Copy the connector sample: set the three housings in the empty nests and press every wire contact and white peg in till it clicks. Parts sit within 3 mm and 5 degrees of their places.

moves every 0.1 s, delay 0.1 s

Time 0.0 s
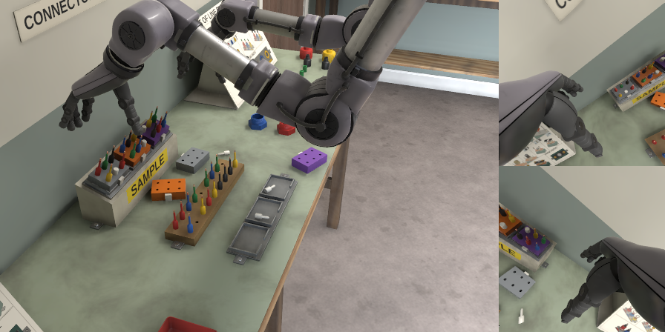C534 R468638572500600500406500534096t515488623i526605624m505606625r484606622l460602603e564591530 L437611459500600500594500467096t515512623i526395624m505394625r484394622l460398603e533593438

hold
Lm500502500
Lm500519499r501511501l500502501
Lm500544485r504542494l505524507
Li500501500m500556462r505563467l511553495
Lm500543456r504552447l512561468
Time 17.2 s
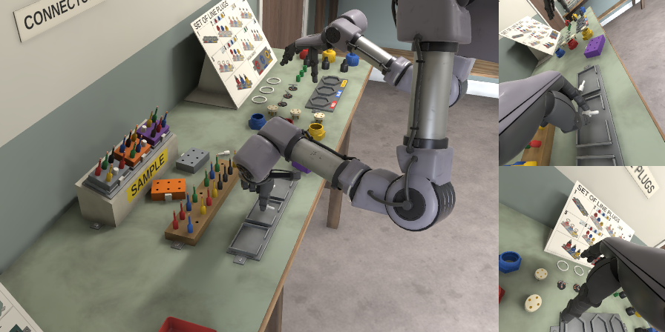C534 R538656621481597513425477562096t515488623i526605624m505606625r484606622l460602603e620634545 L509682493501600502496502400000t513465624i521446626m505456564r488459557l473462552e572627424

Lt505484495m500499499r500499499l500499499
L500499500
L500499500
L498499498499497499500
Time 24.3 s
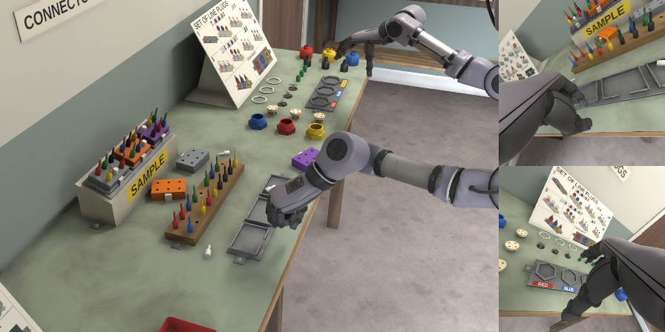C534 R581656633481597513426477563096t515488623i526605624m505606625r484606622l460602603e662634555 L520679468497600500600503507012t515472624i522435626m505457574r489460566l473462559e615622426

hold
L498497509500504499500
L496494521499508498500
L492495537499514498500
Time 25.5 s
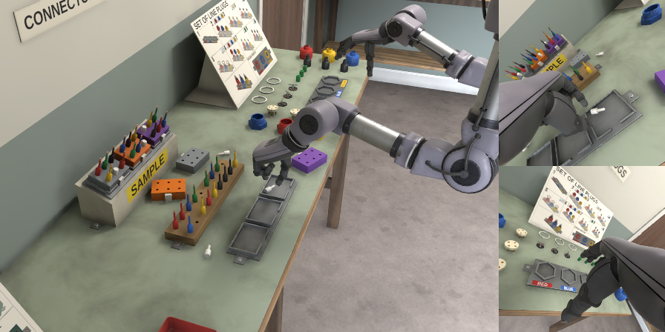C534 R581655633481597513426477563096t515488623i526605624m505606625r484606622l460602603e662634555 L513677511499600501589501455012t515472624i522435626m505457574r489460566l473462559e608634462

hold
hold
L500500499500500500500
L500499499
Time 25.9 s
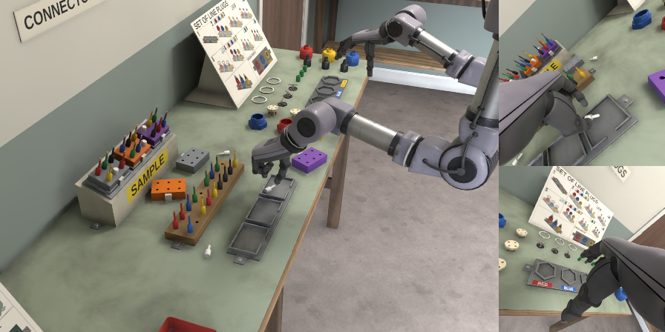C534 R581656633481597513426477563096t515488623i526605624m505606625r484606622l460602603e662634555 L513679513498600502587503452012t515472624i522435626m505457574r489460566l473462559e608635464

L496494500499503499500
L491489501498506498500
L483489502496510496500
L480496501495512494500
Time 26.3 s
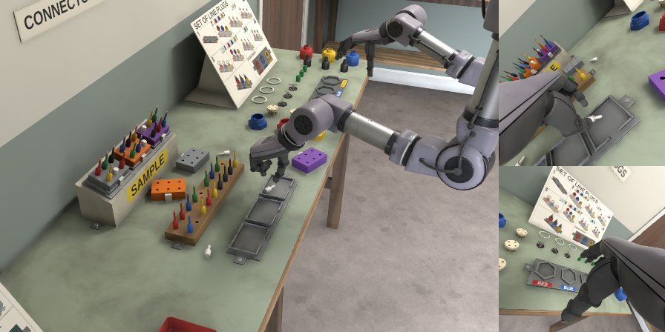C534 R581656633481597513426477563096t515488623i526605624m505606625r484606622l460602603e662634555 L512677513499600501585501448012t515472624i522435626m505457574r489460566l473462559e604634464

L483505500496511495500
L491512499498507497500
L499510500
L500505500
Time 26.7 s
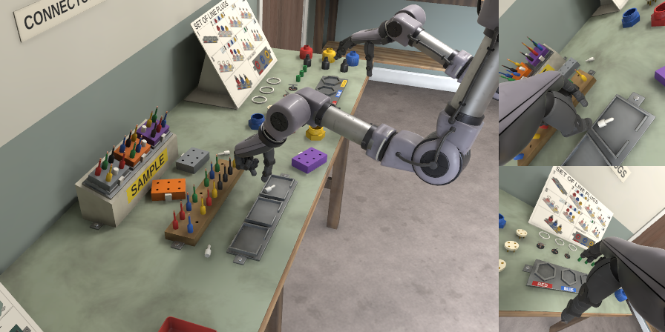C534 R581656633481597513426477563096t515488623i526605624m505606625r484606622l460602603e662634555 L506679513506600495577493436012t515472624i522435626m505457574r489460566l473462559e594632465

hold
hold
L501505500
L501510500
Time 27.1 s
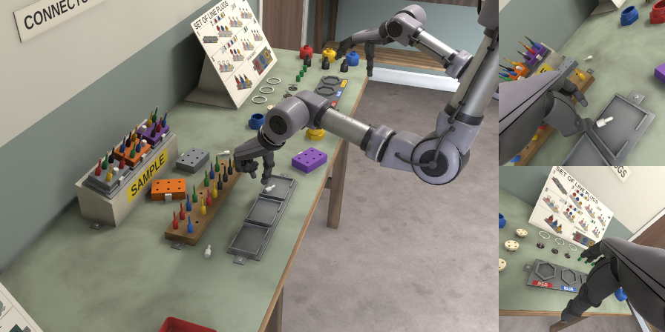C534 R581656633481597513426477563096t515488623i526605624m505606625r484606622l460602603e662634555 L505679513505600495577493436012t515472624i522435626m505457574r489460566l473462559e594632465

L501513500
L500511500
L501508501
L502503503
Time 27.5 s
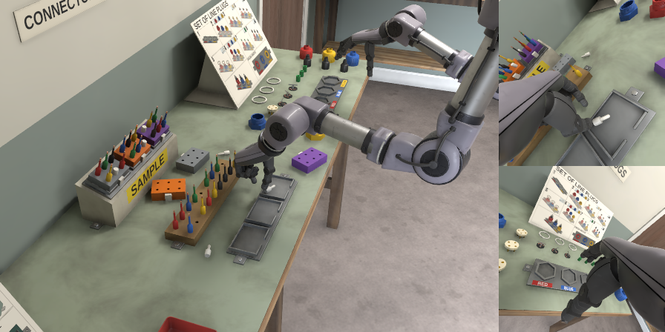C534 R581656633481597513426477563096t515488623i526605624m505606625r484606622l460602603e662634555 L506684513506600495577493436012t515472624i522435626m505457574r489460566l473462559e594633466

L503502503
L504502503
L505504503
L505505504
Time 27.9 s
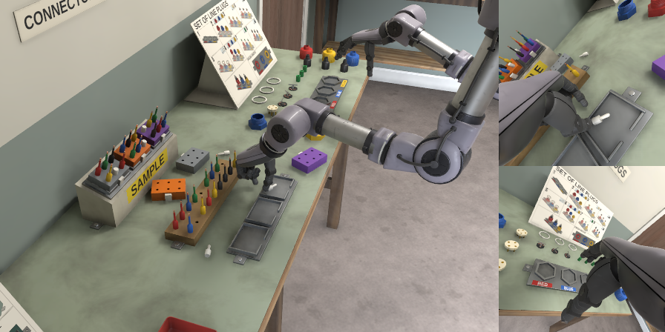C534 R581656633481597513426477563096t515488623i526605624m505606625r484606622l460602603e662634555 L507685514505600495577493436012t515472624i522435626m505457574r489460566l473462559e595633467

L504504505
L504501505
L504499504
L505500504
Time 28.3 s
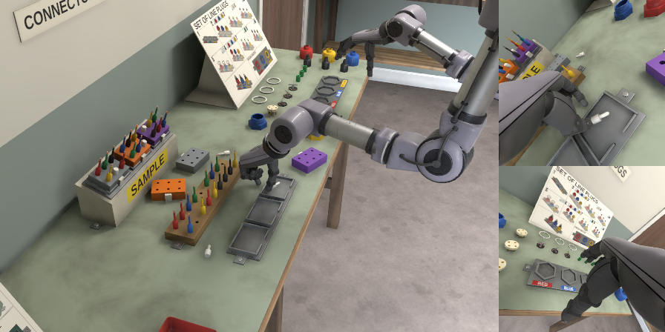C534 R581656633481597513426477563096t515488623i526605624m505606625r484606622l460602603e662634555 L509686516505600495577493436012t515472624i522435626m505457574r489460566l473462559e597633468

L505500504
L504500504
L504500504
L504500504
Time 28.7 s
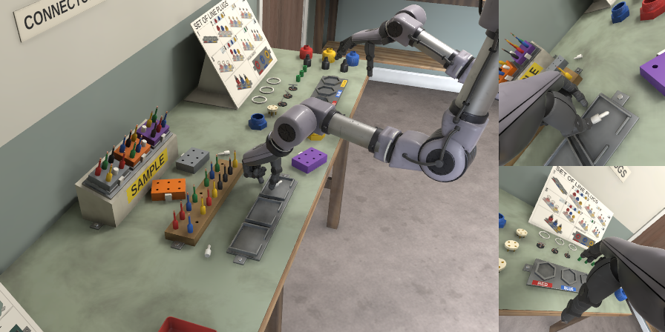C534 R581656633481597513426477563096t515488623i526605624m505606625r484606622l460602603e662634555 L510686518505600495577493436012t515472624i522435626m505457574r489460566l473462559e599634470

L504500503
L502500502
L501500501
L500499500
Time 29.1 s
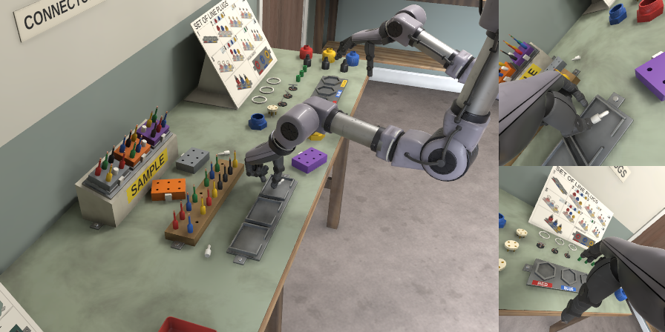C534 R581656633481597513426477563096t515488623i526605624m505606625r484606622l460602603e662634555 L512686519505600495577493436012t515472624i522435626m505457574r489460566l473462559e600634471

L499493499
L497485497
L497477497
L498474499
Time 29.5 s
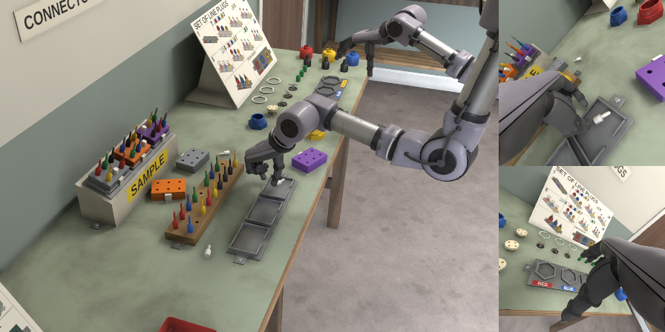C534 R581656633481597513426477563096t515488623i526605624m505606625r484606622l460602603e662634555 L511683519505600495577493436012t515472624i522435626m505457574r489460566l473462559e600634470

L500482500
L500493500
hold
L500500500
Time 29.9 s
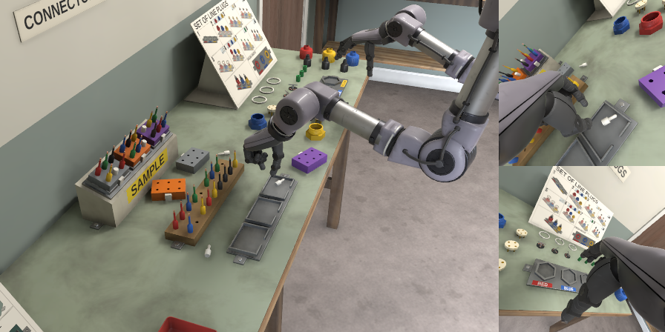C534 R581656633481597513426477563096t515488623i526605624m505606625r484606622l460602603e662634555 L511676518505600495577493436012t515472624i522435626m505457574r489460566l473462559e599634469

L501499501
L504496500501496501500
L509494499502492503500
L516499498503487504500
L521507497504484505500
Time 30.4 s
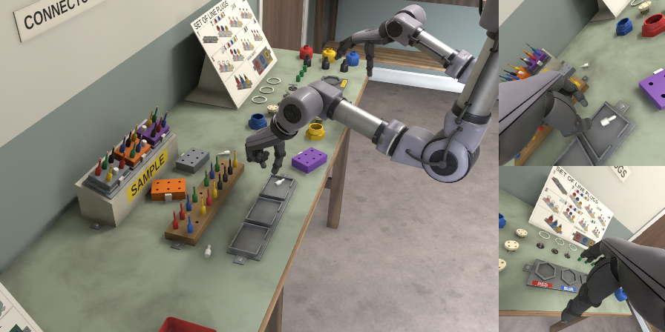C534 R581655633481597513426477563096t515488623i526605624m505606625r484606622l460602603e662634555 L512675518504600497580495440012t515472624i522435626m505457574r489460566l473462559e602634469

L518515497503487504500
L511517497502492503500
L504512499
L501505499
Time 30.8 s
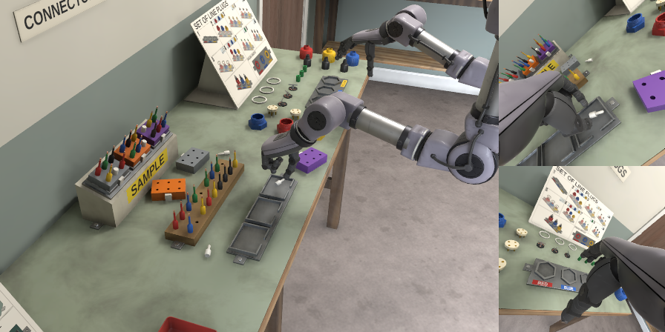C534 R581656633481597513426477563096t515488623i526605624m505606625r484606622l460602603e662634555 L519679517499600501589502455012t515472624i522435626m505457574r489460566l473462559e614635470

hold
hold
L498504501500501500500
L497509503500502500500
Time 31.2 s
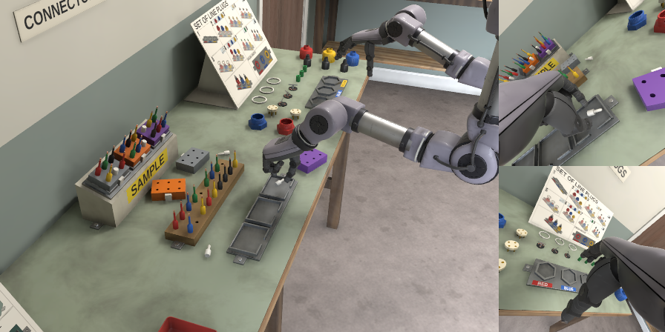C534 R581656633481597513426477563096t515488623i526605624m505606625r484606622l460602603e662634555 L519680517498600502590503456012t515472624i522435626m505457574r489460566l473462559e615635470

L497512502
L498512501
L500509500
L500506500
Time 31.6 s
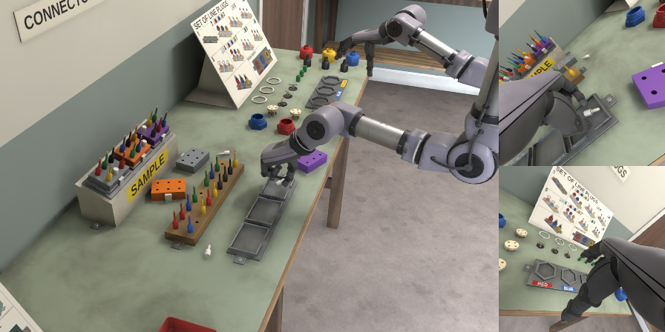C534 R581656633481597513426477563096t515488623i526605624m505606625r484606622l460602603e662634555 L518685518498600502589502454012t515472624i522435626m505457574r489460566l473462559e613635471

hold
hold
hold
Lt500496500i500505500
Lt500495500i499506500
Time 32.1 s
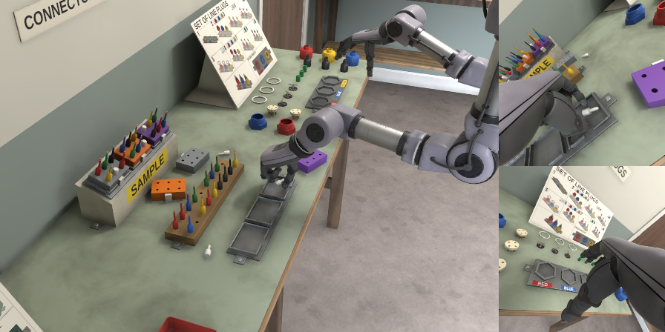C534 R581656633481597513426477563096t515488623i526605624m505606625r484606622l460602603e662634555 L518686518498600502589502455012t515473624i522435626m505457574r489460566l473462559e613635471

Li499506500
Lt500495500i499507500
Lt500495500i499507500
Lt500494500i499507500
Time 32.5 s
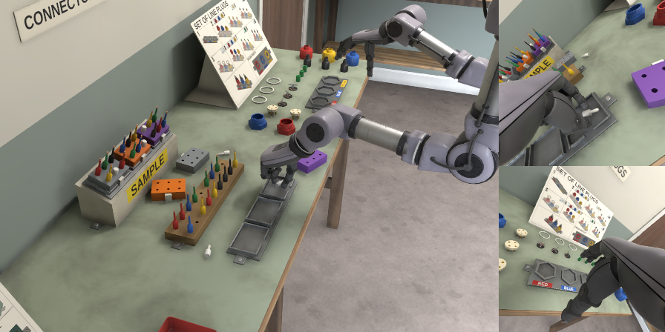C534 R581656633481597513426477563096t515488623i526605624m505606625r484606622l460602603e662634555 L518686518498600502589502455005t515469625i521442626m505457574r489460566l473462559e613635471

Lt500493499i499507499
Lt501495499i500506498
Lt501491497i499511495m500500498r500500498l500500498
Lt502485495i499515493m500500497r500500497
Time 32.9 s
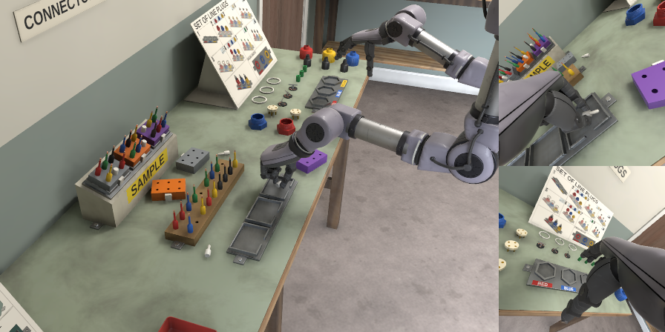C534 R581656633481597513426477563096t515488623i526605624m505606625r484606622l460602603e662634555 L518686518498600502589503455001t515468625i521446627m505457574r489460566l473462559e613635471

Lt502484495i499516493m500500497l500500497
Lt503483495m500500497r500500497
Lt503484495m500500497r500500497l500500498
Lm500500497l500500498
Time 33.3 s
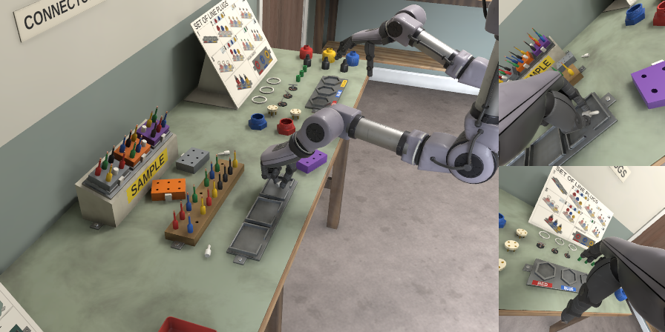C534 R581656633481597513426477563096t515488623i526605624m505606625r484606622l460602603e662634555 L518686518498600502589503455000t514467625i521447626m505456570r489460562l473462556e613635471

Lm500500497r500500497l500500498
L501499499
L501494499m500500497r500499497l500499498
L499485498500499500500
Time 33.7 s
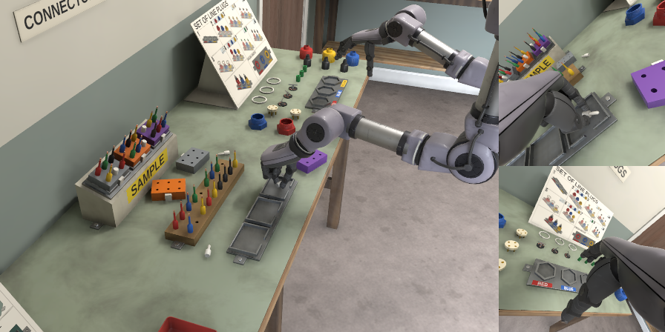C534 R581656633481597513426477563096t515488623i526605624m505606625r484606622l460602603e662634555 L518685518498600502589502455000t513466624i521447626m505456567r489460559l473462554e613635471

L495478495500497499500t505484495m500500497r500499498l500499498
L487480485500491497500
L476493470498483494500
L468504458497477493500i499516493m500499499r500499499l500499499
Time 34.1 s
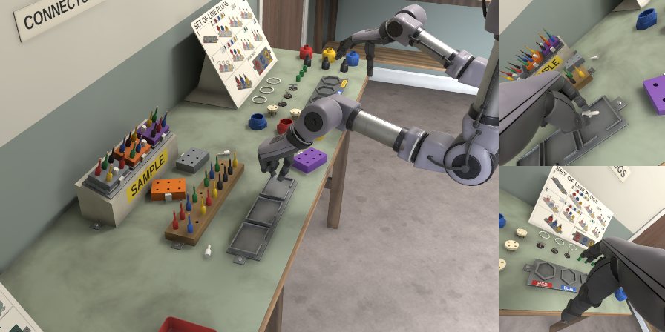C534 R581655633481597513426477563096t515488623i526605624m505606625r484606622l460602603e662634555 L515678514501600502593500462000t513466624i521447626m505456564r488459557l473461552e611635469

L463508452497474493500
L464508450498473495500
L465506450498473498500
L466504449497474500500
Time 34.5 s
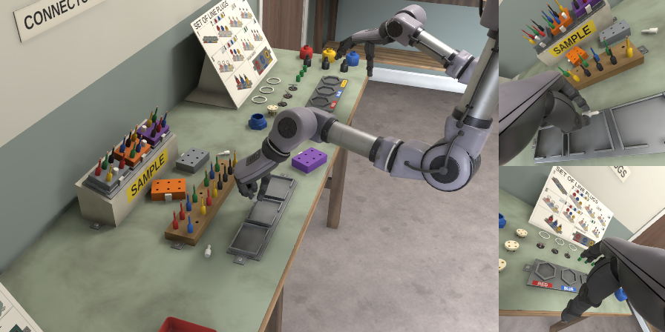C534 R581655633481597513426477563096t515488623i526605624m505606625r484606622l460602603e662634555 L501681494509600501600491498000t514466624i521447626m505455563r488458556l472460551e597633460

L467502449497475501500
L468499449497475502500
L469498446498474503500
L471497447498475504500
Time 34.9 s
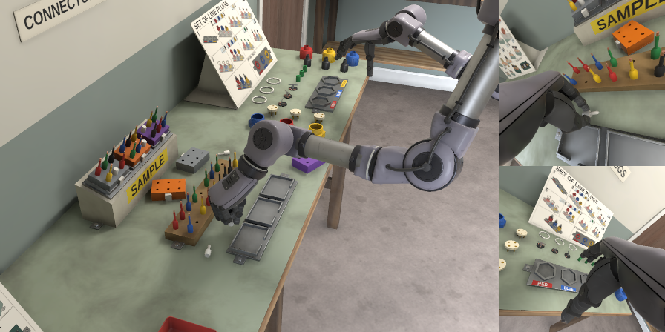C534 R581656633481597513426477563096t515488623i526605624m505606625r484606622l460602603e662634555 L488682473508600500594492533000t514466624i521447626m505455563r488458556l472460551e586628453

L473497445498475505500
L476498449498478506500
L480502452498480506500
L486509465498485505500
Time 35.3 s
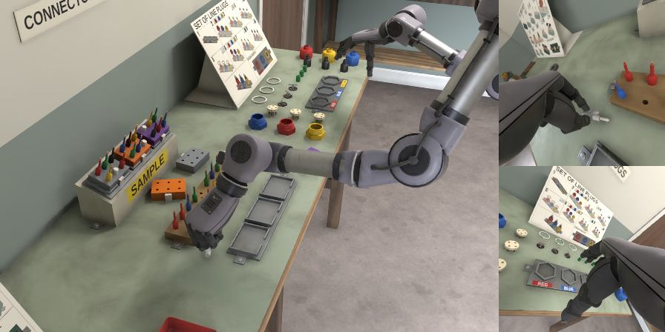C534 R581656633481597513426477563096t515488623i526605624m505606625r484606622l460602603e662634555 L477681451501600500578499562000t514466624i521447626m505455563r488458556l472460551e577623447

L493516482498492503500
L499518496
L501513501
L500506501
